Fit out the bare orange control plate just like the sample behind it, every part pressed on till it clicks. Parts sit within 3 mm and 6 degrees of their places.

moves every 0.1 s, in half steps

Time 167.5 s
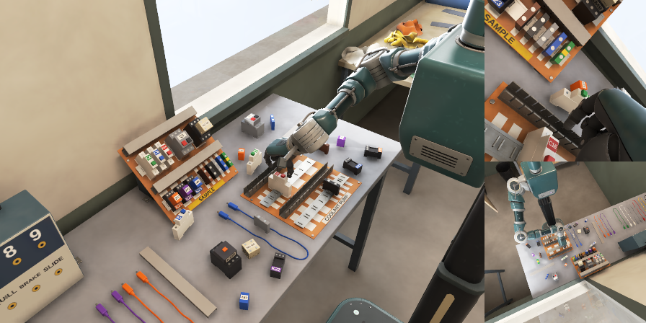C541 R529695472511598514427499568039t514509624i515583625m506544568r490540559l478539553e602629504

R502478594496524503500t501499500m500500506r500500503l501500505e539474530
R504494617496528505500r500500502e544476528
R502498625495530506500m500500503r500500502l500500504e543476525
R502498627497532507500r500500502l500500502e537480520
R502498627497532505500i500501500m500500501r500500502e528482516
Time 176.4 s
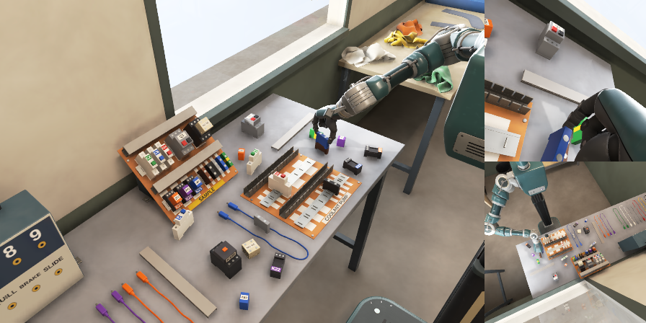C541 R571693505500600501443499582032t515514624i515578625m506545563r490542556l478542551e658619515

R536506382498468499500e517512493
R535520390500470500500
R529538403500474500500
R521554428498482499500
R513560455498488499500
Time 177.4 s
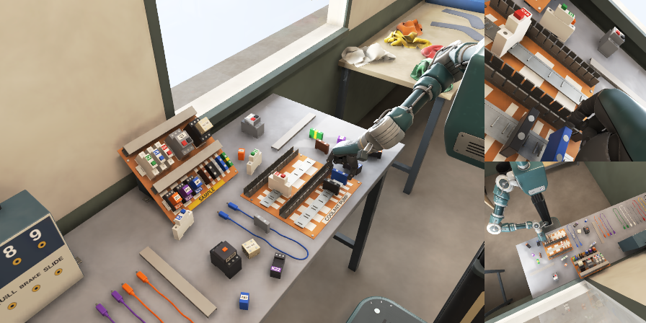C541 R580707477501600500423500564032t515514624i515578625m506545563r490542556l478542551e660629509

hold
hold
hold
R500500500
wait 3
R499504497
R499508497501500503500e497498501
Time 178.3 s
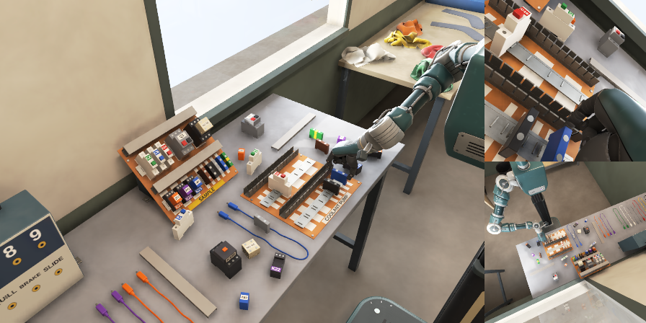C541 R579707477500600500424500564032t515514624i515578625m506545563r490542556l478542551e660629509

R499510497
R499508497
R500508496
R501508498
hold
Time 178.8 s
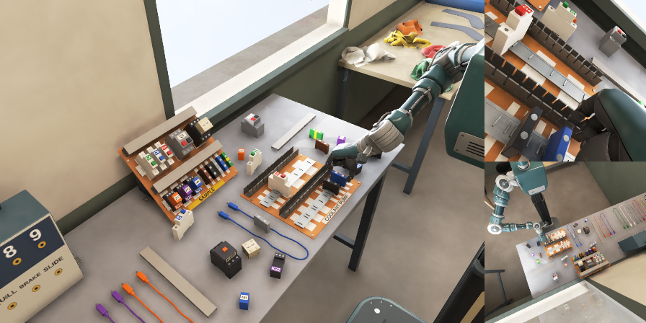C541 R579709477499600500423499564032t515514624i515578625m506545563r490542556l478542551e659630509

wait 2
R501502498t501508499i501492499
Rt500501500i500500501
Rt500499500i500501500
Rt500499500i500501500
Rt500498500i500502499
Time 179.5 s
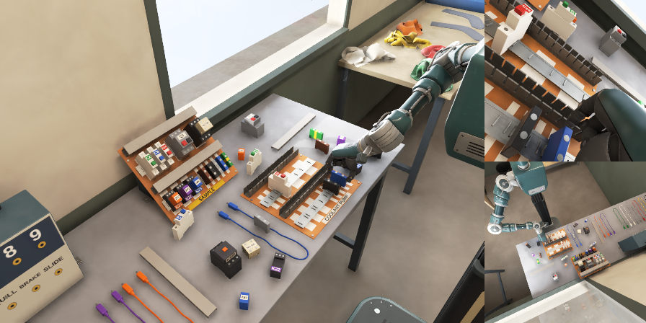C541 R579709477499600500424499564034t515512624i515580626m506545563r490542556l478542551e659630509

R501498498t500497500i500503500
R499486497t500496500i500504500m500499504r500500503l500499503
R499474497t500498500m500498507r500499504
R502470496501502498500m500499509r500498507l501498506
R504474497l501499503
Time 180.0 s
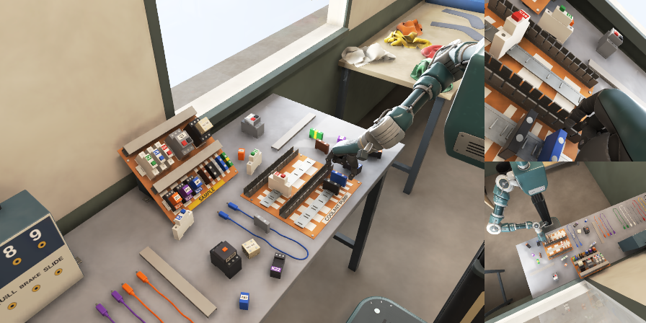C541 R579706477500600500424500565039t515509624i515584625m506543569r490541560l478540554e660629510

R504484497501500498500m500501504r500500504l500500503
R501494498m500500502r500500502l500500502
Rm500500502r500500502
Rr500500502
Rr500500502l501500501
hold
Rt500506500i500494500l501499501
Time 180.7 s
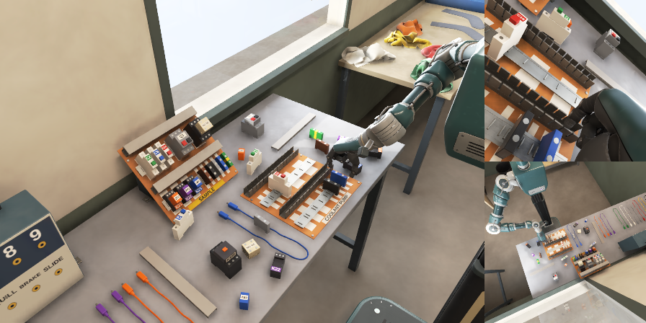C541 R580704477501600501424500565039t515509624i515584625m506543574r490541566l479540559e660628510

Rt500511500i500489500
Rt500511500i500488500
Rt500510500i500488500
Rt500509500i500488500
Rt500509500i500495500
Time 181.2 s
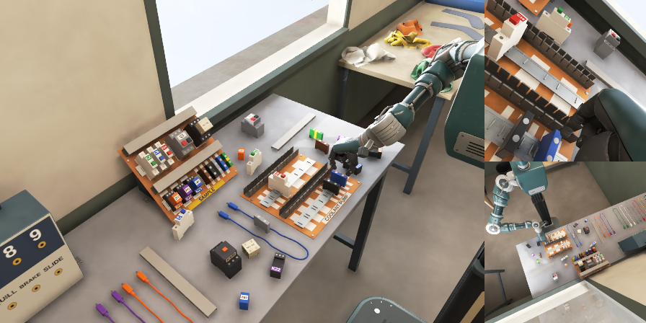C541 R580704477501600501424500565017t515523624i515568626m506543574r490540566l479539559e660628510

Rt500508500i500495500
Rt501503499i501494499m500500499r500500499
Rt500501500i500497500m499500500r501500500
Rt500501500i500498500
R499502497t500507498i501494498m500500499r500500499l500501499
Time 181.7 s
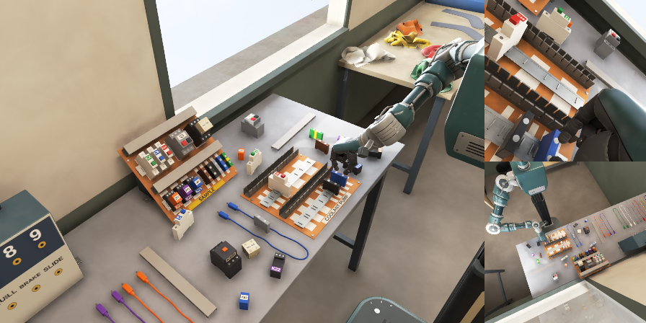C541 R580704477501600501424500565008t515529624i515562625m506543574r491540566l479539559e660628510

R499506497502500501500t499500500i500500499m500500501r499500500l500501500
R499510497t500500501i500502500l500500501
R502510496t500498501m500500501
R504510497
R505512498
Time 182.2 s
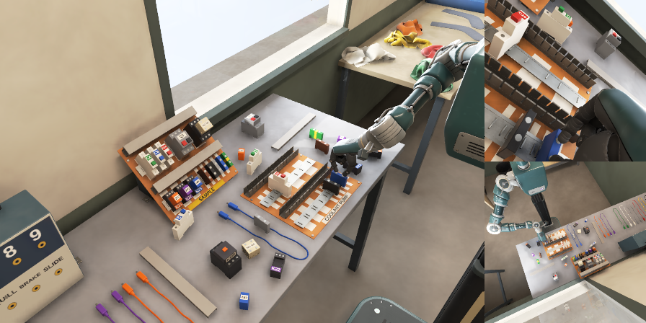C541 R580705477500600501424499565006t515531624i516561625m506543575r490540566l479539560e660629510

R507516499i499502501
R507520499
R507524499t500503500i500499500m500500499l500500499
R507530499t501508498i501494498m500500497r500500497l500500498
R507534499t501510498i501492498l501500497
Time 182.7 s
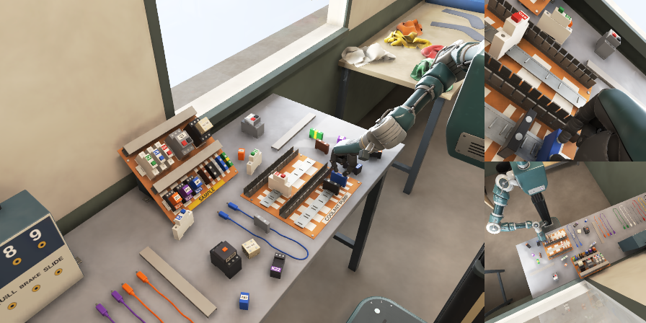C541 R580706477499600501424498565005t515532624i515562625m506544574r490540566l478539559e660629509

R507538499t501508498m500500497r500500497l501501497e495510496
R496500503500500500500t501509498i501492498m500500497r500500497e502498501
Rt502509498m500500497r500500497l501501498
Ri501495498m500500497r500500497l500500498
Rm500500497r500500497l500500498
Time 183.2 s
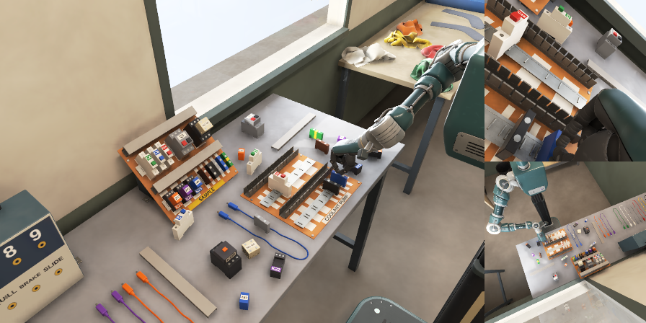C541 R579706478499600501424499565000t515541622i517553623m506544569r490540561l479540555e660629510

Rm500500497l500500498
Rm500500497r500501497l500501498
R499492502t499486503i498514503m500500503r500502505l500499502
R498482510t499480503i498519503r500500507l500499503
R494472535t499477502i498523502m500500504
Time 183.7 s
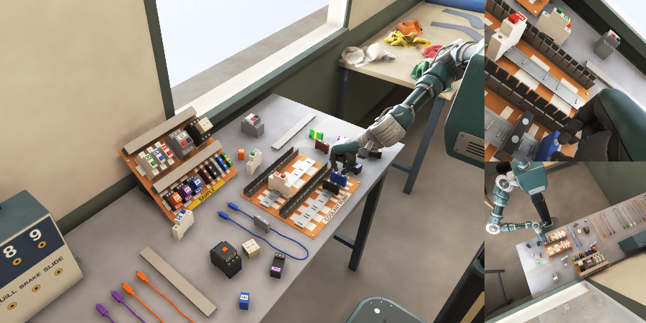C541 R579704478499600501424499565008t515531624i516564625m506544569r490541563l478539555e661628510

R492466569t500479500i500520500m500500502l501499503
R487472598t500485500i500514500m500500502
R485484615501500498500i500508500m500500504l501500502
R484494621e512454517
R484498623l500500501e504458515
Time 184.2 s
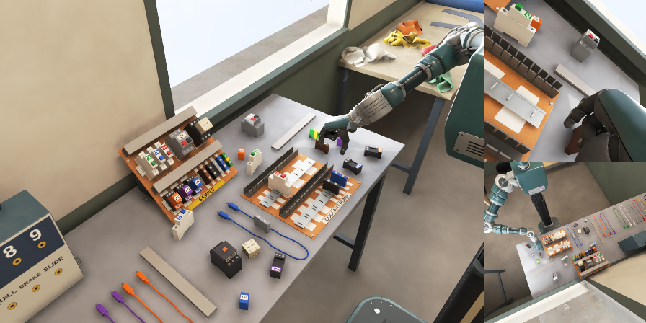C541 R576699504500600501424499565040t515509625i515585625m506544574r490540566l479539558e666616515

R483498620l500500501
R485498619500502500500
R485502610
R487512593
R491516565
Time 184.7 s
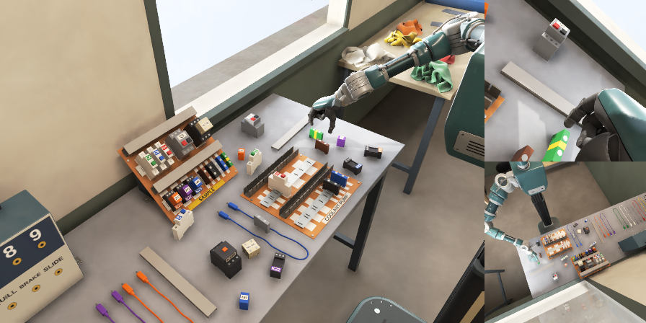C541 R572701534500600500424500565041t515508625i515585625m506544574r490540566l479539559e663611517

R496514536
R498508513
R500504500501500498500
hold
hold
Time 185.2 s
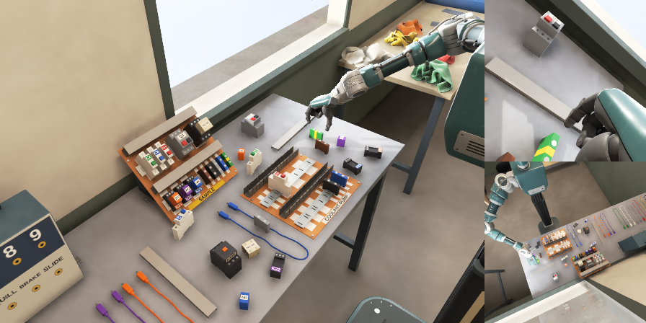C541 R572703539501600501424500565041t515508625i515585625m506544574r490540566l479539559e661612517

hold
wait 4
R502504496500502500500
R501510498500504500500
R500520500500506500500
R500526500502508501500
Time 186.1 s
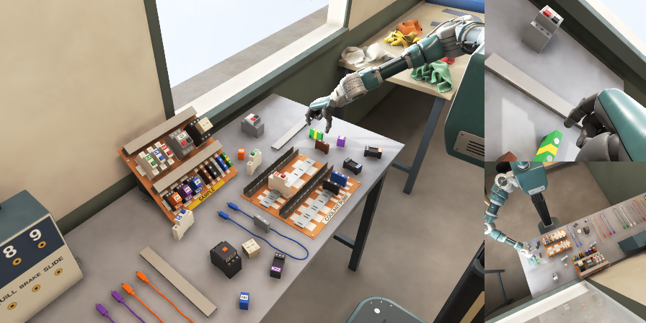C541 R572706539501600500426500567041t515508625i515585625m506544574r490540566l479539559e660613517

R499528497
R499524497500502500500e487510498
R499516497
R501508498
hold
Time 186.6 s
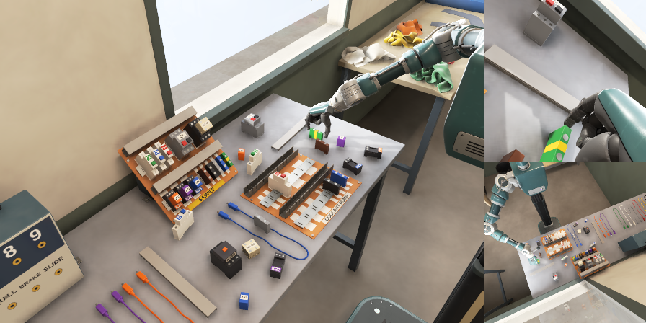C541 R572711539501600500427500569041t515508625i515585625m506544574r490540566l479539559e658616516

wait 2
R500500496t500504500i500495500
hold
R499500497i500495500
Rt500503500i500495500
Rt500503500i500495500
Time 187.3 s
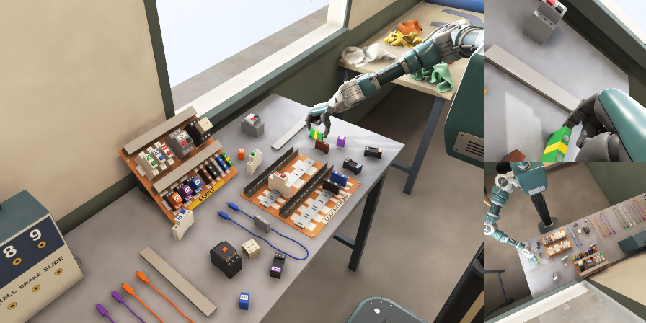C541 R572711539501600500427500569034t515512625i515579625m506544574r490540566l479539559e658616516

Rt500499500i500499500
Rt501505499i501495499m500500499
R502496496t501512499i501489499m500500497r500500497l500501498
R502486496t501517498i501485498l501500497
R501468494m500500497r500500497l501501497
R504440478t501517498i502483497m500500497r500500497l501501498
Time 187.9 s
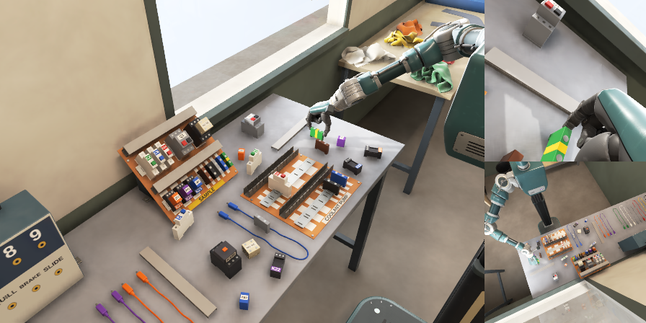C541 R572708539501600500427500569032t515513624i515577625m506544571r490540563l479539556e659615516

R510416456m500500497r500500497l501500498
R515420421500498500500m500500497l500500498e538466505
R522440393500496500500m500500497r500500497l500500498e533478500
R525470377e524498496
R525490372500496500500m500500497r500501497l500501498e514512493
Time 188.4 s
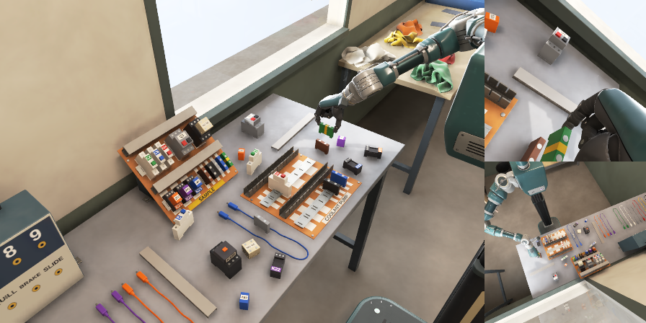C541 R576692518500600501426500568032t515513624i515577625m506544567r490540559l479540553e668609517

R525500372
R524506374498496499500
R525524381m500501498r500501499l500501499
R521544395
R515560423500498500500
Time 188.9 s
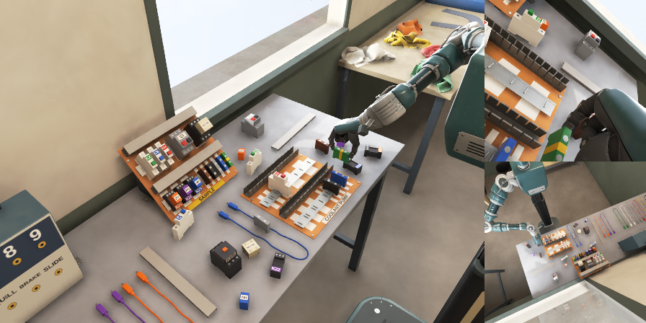C541 R582696488500600500425500566032t515513624i515577625m506545563r490542557l478541551e667619514

R510564452r499501499e482540482
R507550477501498498500
R502528492
hold
R499502497
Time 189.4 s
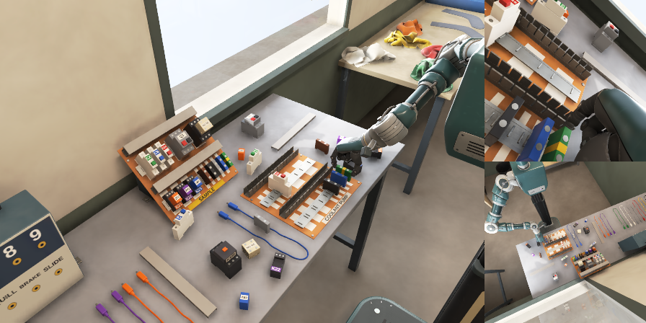C541 R584707481501600501424500565032t515513624i515577625m506545563r490542556l478542551e664626511

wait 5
R500498500
hold
hold
hold
R499502497499500502500
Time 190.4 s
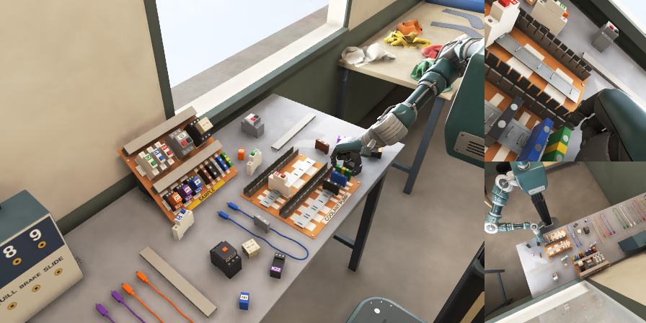C541 R583707482501600501424500565032t515513624i515577625m506545563r490542556l478542551e664626511

R498506499498502504500
R498508499
R499508497
R500508496
R502508496
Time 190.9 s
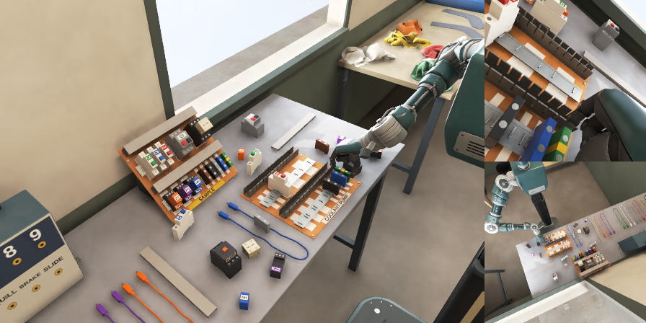C541 R583709482499600500424500565032t515513624i515577625m506545563r490542556l478542551e664627510

hold
R501502498
hold
hold
Rt501513498i501487498
R499500497t500504500i500496500
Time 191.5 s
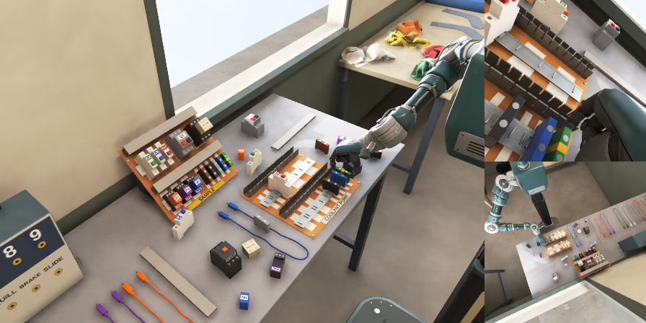C541 R583709482499600500424499565032t515513624i515577625m506545563r490542556l478542551e664627510

Rt500499500i500501500
Rt500499500i500501500
Rt500498500i500502500
R501498498t500498500i500502500
R501486498t500496500i500504500
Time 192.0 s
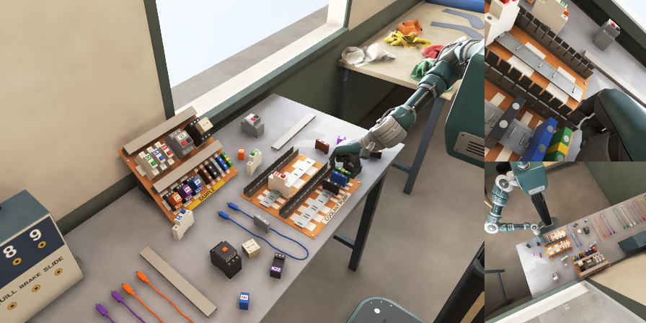C541 R583709482499600500424500565036t515510624i515579625m506545563r490542556l478542551e664627510

R501474498t500498500i500504500m500499502r500499502l500499501
R502470496501498498500m500499506r500500504
R504476495t501501500i500502500m500498507r500499503l501498505
R504484497m500499507r500499506l501499504
R501494498503500499500t500501500m500500505
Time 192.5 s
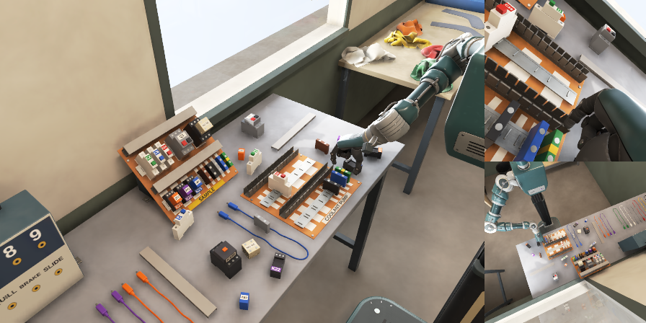C541 R584704482500600500424500565039t515509624i515584625m506543570r490541561l479540555e665624511

Rm500501504r500499505l500500502
Rr500500502l500500502
Rt500502500i500497500r500500502l500499503
Rt500508500i500492500
Rt500511500i500488500
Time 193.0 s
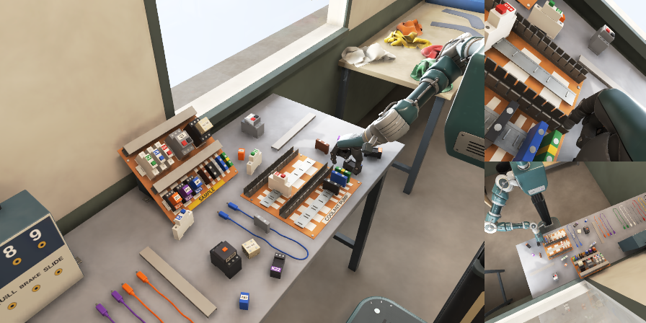C541 R584704482501600501424500565035t515512624i515581625m506544574r490540566l478539559e665625511

Rt500511500i500488500
Rt500510500i500488500
Rt500509500
Rt500510500i500494500
Rt500501499i500496499
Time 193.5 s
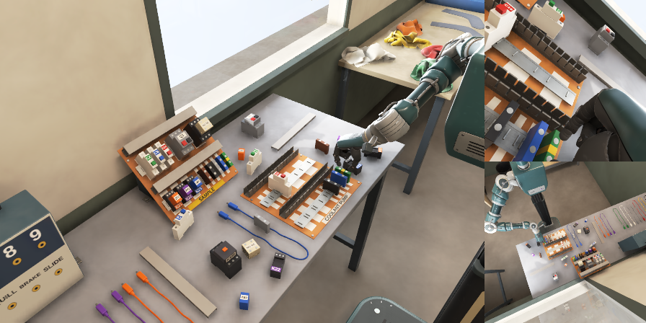C541 R584704482501600501424500565012t515527625i515565626m506544574r490540566l478539559e665625511

Rt500506498i501490498m500500499r500500499l501501499
Rt500500499i500499500m499500500r501500500l501500501
Rt501506499i501496499m500500499r500500499l501500500
Rt501509498i501493497m500500497r500500497l500500498
Rt500498501i500502500m500500501r500500501l500500501
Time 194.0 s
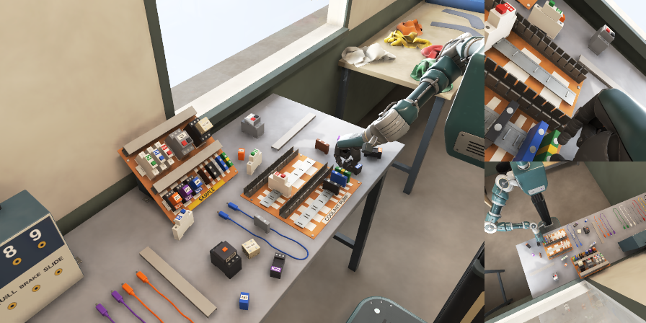C541 R584704482501600501424500565001t516534623i516557624m506544573r490540565l479539559e665625511

Rt499497501i499503501r500500501l500500501
Rt500501500i500499500m500499500r500501500l500501500
R500504496t500500501i499502501m500500501r500500501l500501500
R500508496t501506499i501496499m500500499r500500499l500500499
R502512496t499497501i499505501m500500501r500499501l500499501
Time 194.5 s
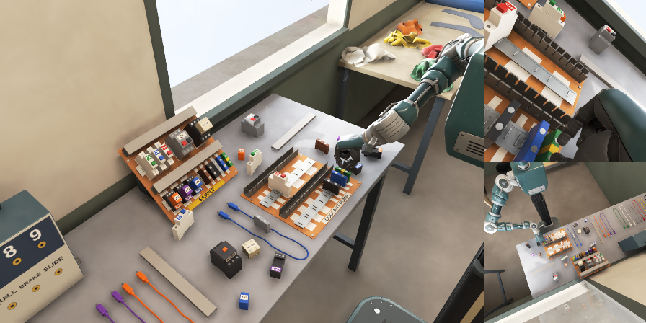C541 R584705482501600501424500565002t515534624i516559624m506543574r490540566l479540559e665625511

R503512499
R504512497i499505501r500500501
R505514498500500500500t500497501
R505518498t500497501i499505502
R507522499t500496501i499506502
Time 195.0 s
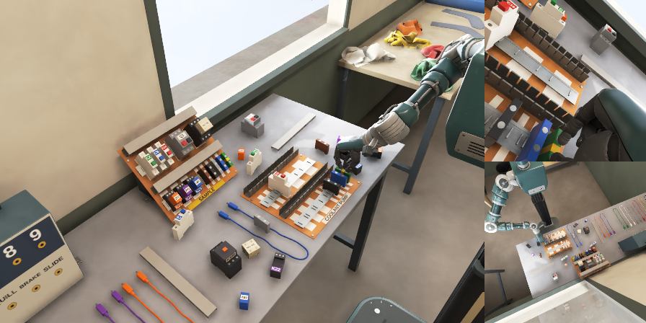C541 R584706481499600501424499564002t515534624i516559624m506543574r490540566l478539560e665625510

R507526499i499506502e498504499
R508532497t500495502i499507502
R507536499t500494502i499508502
R497502501500500500500t500493502
Ri499509502
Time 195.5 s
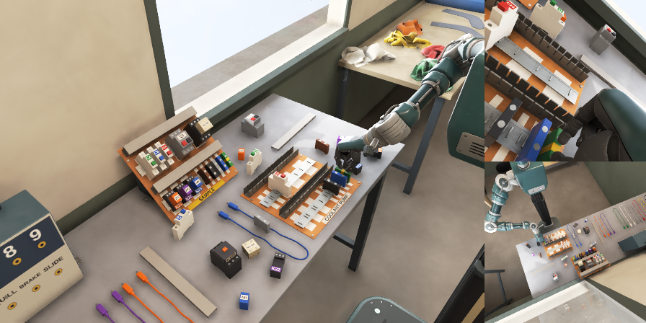C541 R584706481499600501424499564003t515534624i516562625m506543574r490540566l478539560e665625511

Rt500493502
R502504496t501500500i500498500
Ri500496499
Rt500501500
Rt501499500i500500499
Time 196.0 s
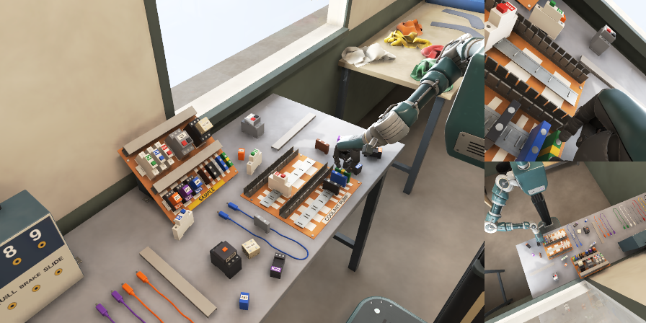C541 R583705482499600501423498564009t515529625i515563626m506543574r490540566l478539560e665625511

R505498503500502500500t501492500i500507500
R515490511501504498500t501485499i500513500
R531484528501510498500t501479499i500516500
R544484543501514498500t500482499i500517500
R548500547501516498500t500490500i500512500e542466505
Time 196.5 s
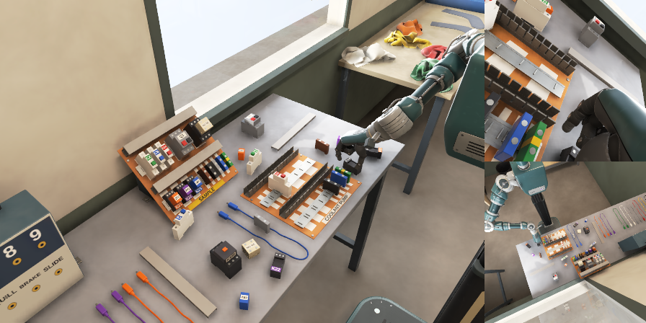C541 R589703488500600501428499569037t516510624i515580626m506543574r490540566l478539560e671621512

R544514543501516498500t499496500
R528518529
R514512513500506500500
R505504503
hold
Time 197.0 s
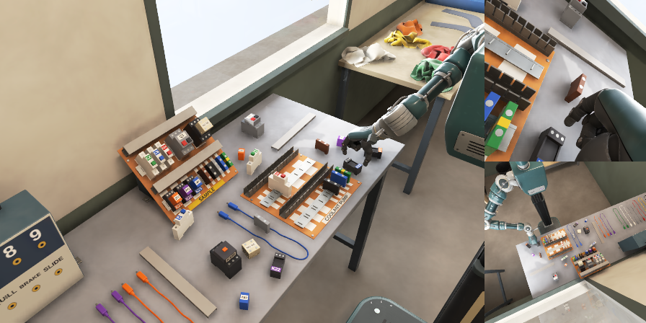C541 R596706495501600501434500575044t515506624i515587626m506543574r490540566l478539560e676618511

hold
R499500497
hold
R499504497
R499506497
R498514499
R498522499
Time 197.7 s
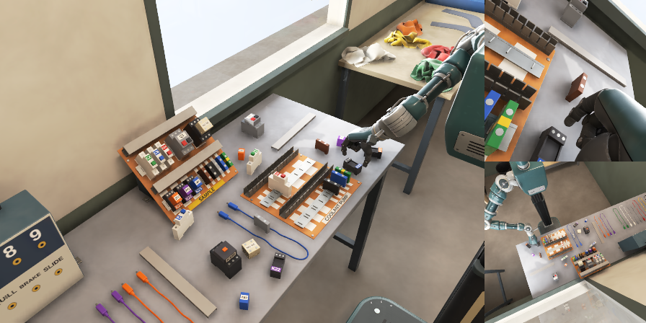C541 R596708495501600501434500575044t515506624i515587626m506543574r490540566l478539560e675619511

R499524497498500499500
R499520497
R501514498
hold
R499502497
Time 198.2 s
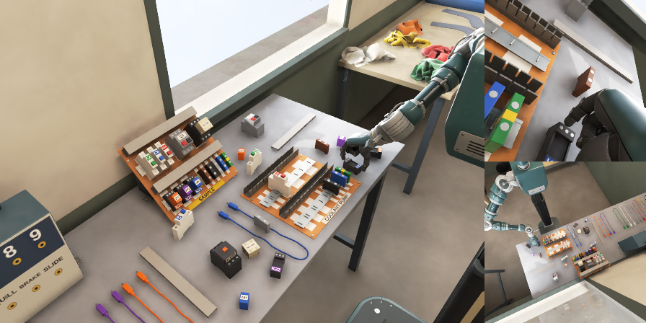C541 R596712495501600500434501575044t515506624i515587626m506543574r490540566l478539560e674621511

R499500497
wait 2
Rt500507500i500496500
R501500498
Rt500506500i500496500
Rt500504500i500495500
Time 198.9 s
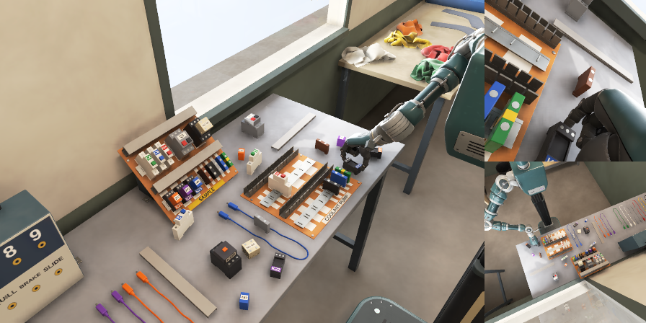C541 R596713495501600500434501575036t515512624i515583626m506543574r490540566l478539560e674621510

R499500497t500504500
Rt500503500i500497500
Rt501509499i501491499m500500497r500500498l501501498
R501498498t501516498i501484498r500500497
R502486496t501517498i501483498m500500497l501501497
R500468496t501519498i501482498m500500497r500500497
R494436490m500500497r500500497l500500498
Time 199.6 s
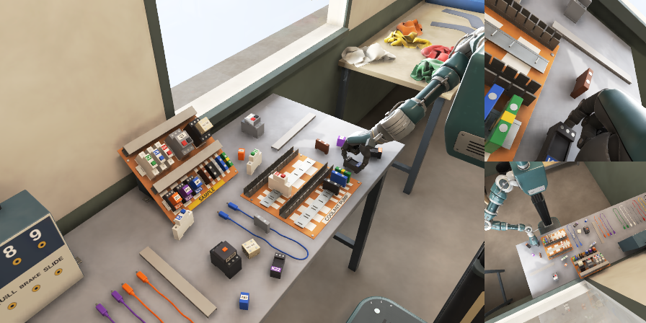C541 R595710495501600500434501575033t515513624i515581625m506543571r490540563l479540557e675620511

R486416482m500500497r500500497l500500498e505468513
R466420460500496500500i502481497m500500497r500500497l500500498e481486513
R445444434501492498500e445518509
R426470414501490498500m500500497r500501497l500501498e412546498
R416490402500490500500e393560487
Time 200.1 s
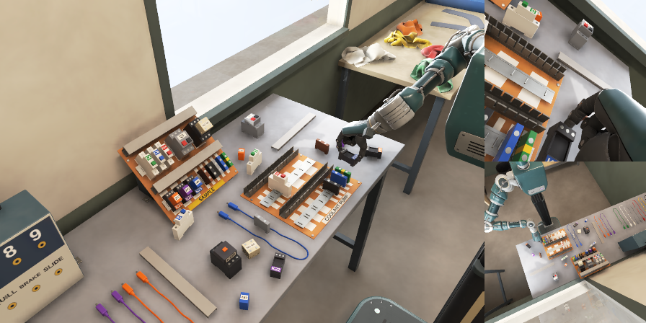C541 R585694483502600500430501572033t515514624i515581625m506543566r490540559l479540554e665621513

R413500399500492500500m500500497l500501498e387564477
R415504400500492500500m500501498r499501498l500501498e386560466
R420520407502492501500e396556457
R429540415500492500500e412552452
R450558437500494500500m500501499r500502499e442544455
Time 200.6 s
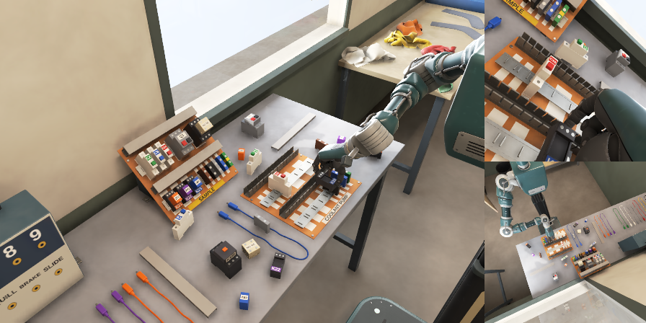C541 R563698458502600501425501566034t515514624i515581625m506544563r490542556l478542551e636637503

R468564460499496502500e469532463
R487552481
R497530492
hold
hold
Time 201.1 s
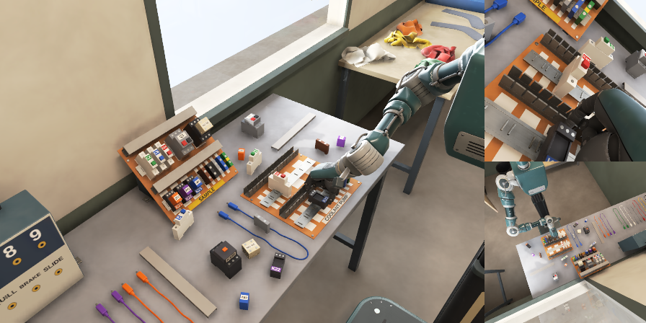C541 R559709453501600500424501565034t515514624i515581625m506545562r490543556l478542551e632642497

hold
R498502499
R500504500t501520497i501481498
R500506500
R501508498
R501510498
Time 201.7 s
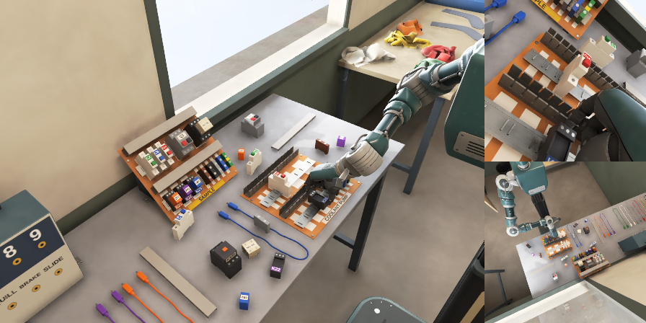C541 R559710454501600500424501565034t515514624i514581626m506545562r490543556l478542551e633643497

R501510498
R501510498
R503510499
hold
R503510499499500497500
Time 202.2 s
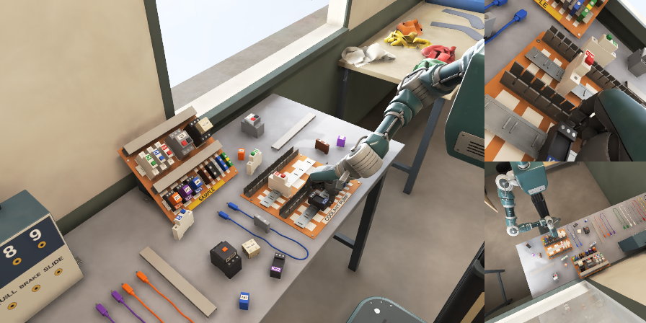C541 R559711453500600500424500565034t515514624i514581626m506545562r490543556l478542551e633643497

hold
R503508499
Rt502525495i503475495m500500501
R503512499t503539489i505462489r500500501
R504514500t504546484i506455484
R505518498t505548483i507454483
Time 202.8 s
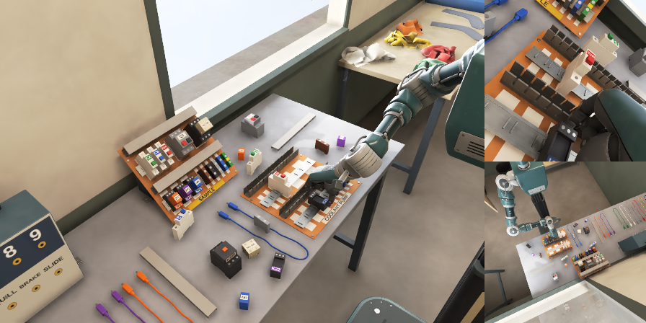C541 R559712454501600499424501565033t515514624i515580625m506545563r490543556l478542551e633643497

R507522499r500500499
R507526499
R508530502501500498500
R507532503
R507536503
